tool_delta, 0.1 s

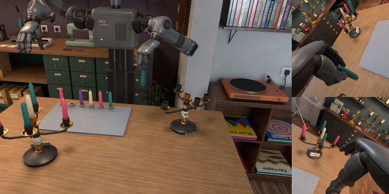R -534 302 1109, 11 98 -16, -18 -14 -97, 96, tips 17 -13 122, 29 106 123, 6 107 125, -18 107 121. L 0 361 1060, -1 100 0, 65 1 76, 9, tips 17 -31 123, 24 -58 124, 6 -55 124, -14 -43 56. Camera 1557, 2 44 90, 100 -3 0

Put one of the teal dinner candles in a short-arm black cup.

L449518498500500499491t502488497i499507497m500505498r500500500
